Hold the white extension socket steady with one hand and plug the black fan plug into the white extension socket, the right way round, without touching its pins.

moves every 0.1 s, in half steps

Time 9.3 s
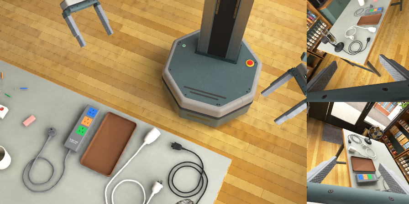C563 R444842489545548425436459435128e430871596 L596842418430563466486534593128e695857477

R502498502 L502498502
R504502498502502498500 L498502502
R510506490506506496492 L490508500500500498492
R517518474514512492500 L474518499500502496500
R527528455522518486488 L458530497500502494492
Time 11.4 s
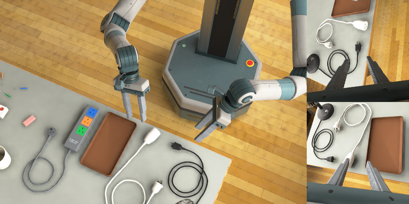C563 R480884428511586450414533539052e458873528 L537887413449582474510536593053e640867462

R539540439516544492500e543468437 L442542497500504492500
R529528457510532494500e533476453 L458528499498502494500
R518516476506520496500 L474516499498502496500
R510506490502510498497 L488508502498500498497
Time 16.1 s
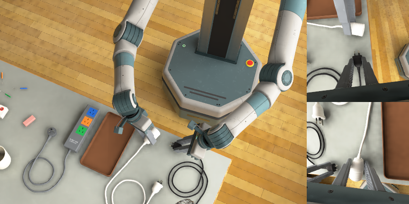C563 R492906415531594484429534562038e472862509 L519907408450585518533500594024e611857459

R502488502 L494474518506480500500
L493480526510470502500e516530510
L489484532514462502500e518540516
L489490534516458504500e518546520
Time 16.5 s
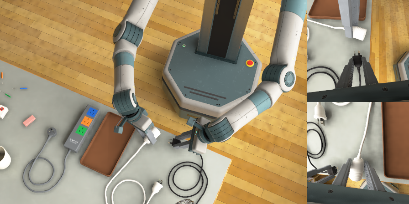C563 R492905415531594484429534562038e471861509 L518904411448584515522496598024e615861460

L487494536516456504500
L487494536518456504500
L487494536518454504500
L487494538518454506500
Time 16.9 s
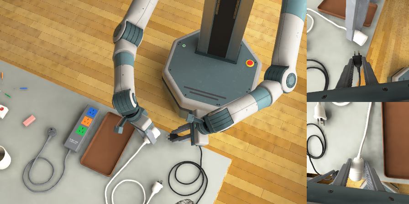C563 R492905415531594484429534562038e471861509 L516903417443582508493485599024e618868464

L487494538520456506500
L487494536520456508500
L487494536520456508500
L487494536520456508500
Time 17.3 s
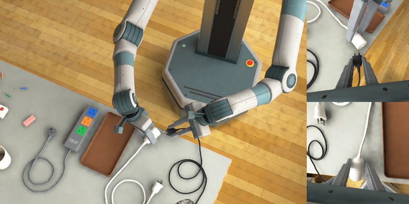C563 R492905415531594484429534562038e471861509 L513903423439579502469474591024e621876468

L487494536520456510500e497546534
L487494536520458510500e493546538
L487494536522458512500
L487494536522458512500
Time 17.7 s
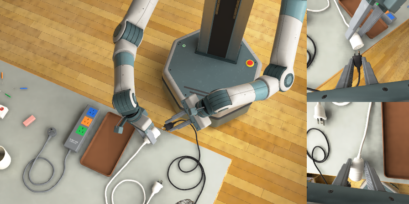C563 R492905415531594484429534562038e472861509 L511902429435576496450462577024e621883474

L485494534522460512500
L485500526518466510500
L482502514514472508500
L484506504508482506500
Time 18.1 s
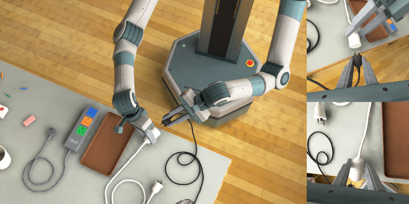C563 R492905415531594484429534562038e472861509 L509902433433573491439451562024e619889480

L488506500506490502500
L494506498
L498500498500498500500
hold
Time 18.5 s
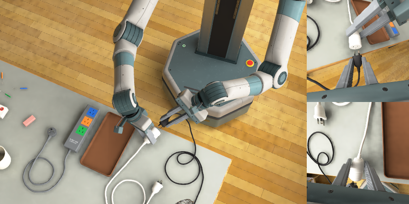C563 R492905415531594484429534562038e472861509 L507903432432573489436449557024e618890481

hold
hold
hold
hold
L502498502
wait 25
L500498500500500498500
L498498496500500496500
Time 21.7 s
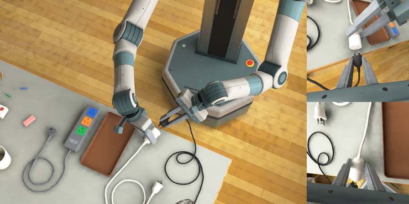C563 R492905415531594484429534562038e472861509 L507903432432573489435449557024e618890481

L496496492498500492500
L496496490498500492500
L494496490
L494496492500500496500
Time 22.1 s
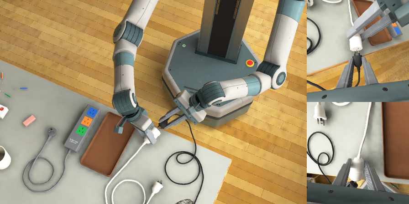C563 R492905415531594484429534562038e472861509 L506903431435575488434452557024e615887479

L494498492500500498500
R502496504 L494498492
L494498494
R504496506 L494498494
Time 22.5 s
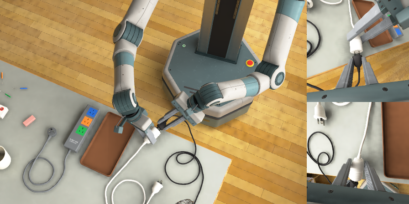C563 R492905415531594484429534562038e471861509 L504903429436576488433453557024e614886478

L494498492
R504496506502500498500 L494498492498498502500
R506496506 L494498490
R508496508 L494498490
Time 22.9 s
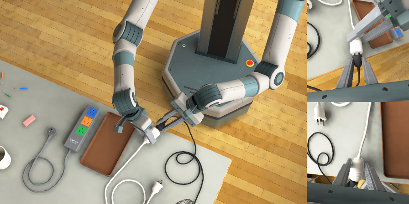C563 R492905415531594484430534563038e471861509 L503903428436576488433452557024e613885478

L494498490
R508496510 L496498492
R510496512 L496498492
R512498512 L496498492
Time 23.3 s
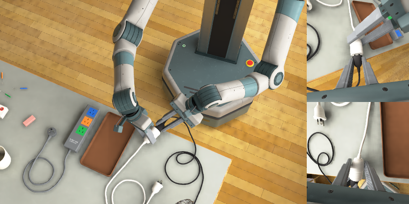C563 R492905415531594483430534563038e471862510 L503903428436576489434452558024e612885478

R512498512504496496500 L494498490496496502500
R514498514 L494498488
L494498488
R516496516 L494498488
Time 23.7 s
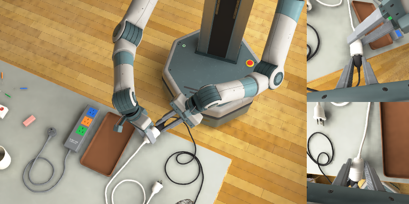C563 R492905415531594483430535563038e471862510 L502903428436576489434452558024e612885478

R518496516 L494496486
R518496516506494496500 L492496486
R516496516 L494498488496496502500
R518498516 L492498486
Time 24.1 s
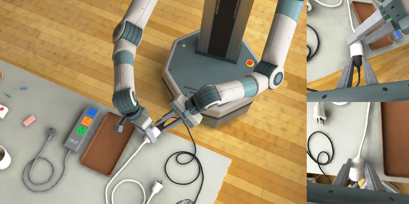C563 R492905416531594484430534563038e471862510 L502903427436576489434452558024e612885477

R502496502500500500500 L502498502500500500500
hold
hold
hold
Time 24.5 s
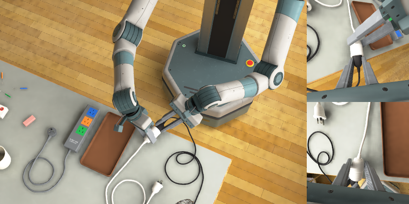C563 R492905416531594484430534563038e471862510 L502903427436576489434452558024e612884477

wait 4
R500498502
R500498500 L504498504
R498498500
R498496498 L504496506
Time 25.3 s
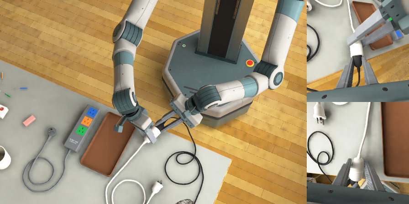C563 R492905416532593484430535563038e471862510 L502903427436576489434452558024e612885477

R496496498498500502500
L506498508502502498500
R502498502500500500500 L502498502500500500500
hold
L502498502500500500500
R502496502
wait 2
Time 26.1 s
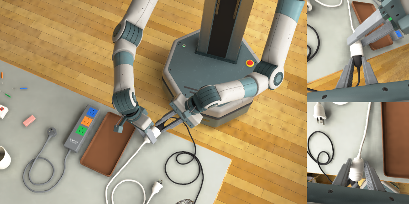C563 R492905416532593484430535562038e471862510 L502903427436576488434452558024e612885477

R500496502498502502500 L502498504502502500515
hold
hold
hold
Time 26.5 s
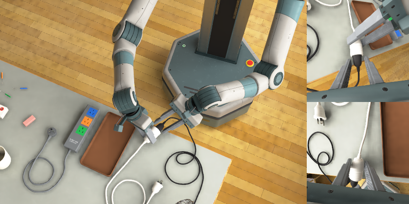C563 R492905416531594483430534563038e471862510 L502903427436576490434452558039e612884477

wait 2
L502496502
L508490504
L516480506
L530466511498498498500
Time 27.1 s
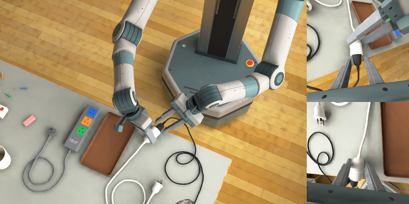C563 R492905416531594483430535563038e471862510 L503901428436576490434452558039e613884477

L544452517496496496500
R498498498 L557440527492492492500
R492498492498500502500 L563432535486486490500
R486500484 L565430545480482484500
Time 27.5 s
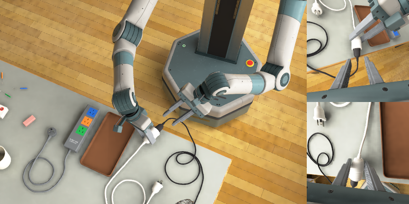C563 R491905415531594483430534563038e471862510 L512892432440578482429458557039e618884475

R484504482498500504500 L567428551476476480500e522482482
R488506484 L565428553476474480500e523458462
R492506490 L563432549476476480500e527438447
R496502496498500502500 L551444541480480484500e525430444
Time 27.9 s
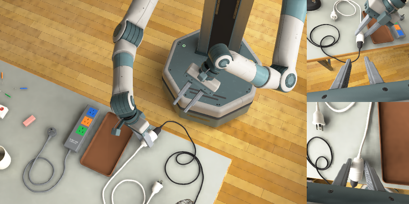C563 R489906412529594482430534563038e472859508 L523881440452579463418474551039e622879471

L539458529486486486500e519434452
L522476518e511454468
R500500502500500500517
hold
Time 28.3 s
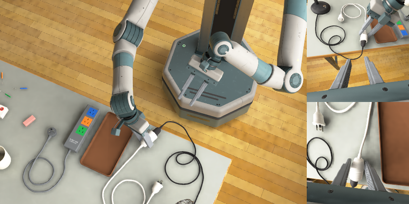C563 R489906412529594482430534563054e472859508 L526877443457579457415480548039e625871464

L502498502
L502498502500500500500
hold
hold
R502496502
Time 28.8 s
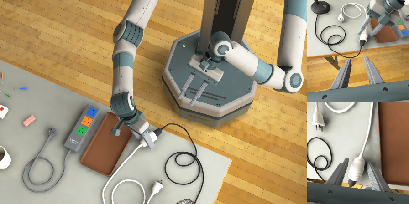C563 R489906412529594482430534563055e472859508 L526877443457579457415480548039e625871464

R498490502
R494478504
R486460506498500502500
R482446508496502504500
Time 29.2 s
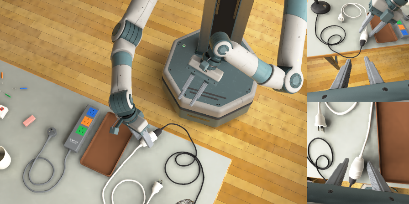C563 R487903412529594482429534562055e471858508 L526877443457579457415480548039e625871464

R480440510490504508500
R480440512484508512500
R482444514476510518500
R486448514472512523500
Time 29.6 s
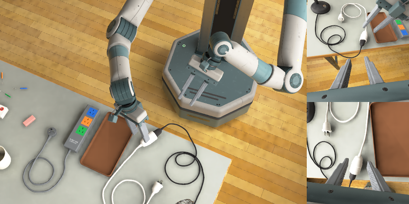C563 R484893414520594471430534562055e465859512 L526877443457579457415480548039e625871464

R488450514471514527500
R490450514469516527500e479532536
R490450514469516527500
R488450514469514527500
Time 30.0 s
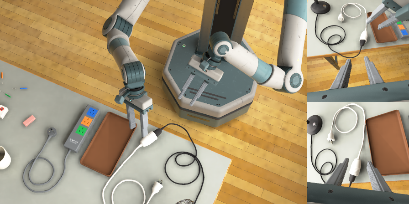C563 R482885416502589454430534563055e460864519 L526877443457580457415480548039e625871464

R488450514471514527500
R490454514472514525500e476506524
R492460512476510518500e472494521
R496470510482508512500e474488515
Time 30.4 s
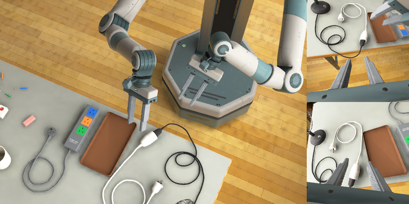C563 R480878418487580441430534562055e456866523 L526877443457579457415480548039e625871464

R498482506490504508500
hold
hold
hold
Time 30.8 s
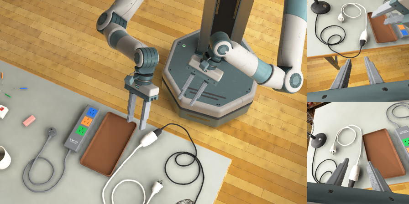C563 R479877418484578439430534562055e454865525 L526877443457580457415480548039e625871464

hold
hold
hold
hold
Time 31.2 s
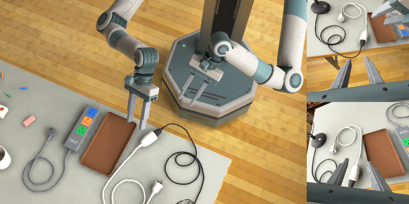C563 R479877418484578439430534562055e454865525 L526877443457579457415480548039e625871464

hold
hold
hold
hold
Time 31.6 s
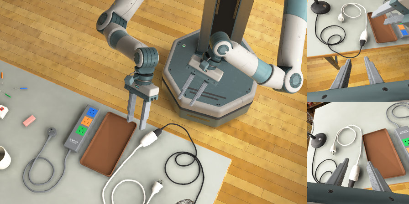C563 R479877418484578439430534562055e454865525 L526877443457579457415480548039e625871464

done
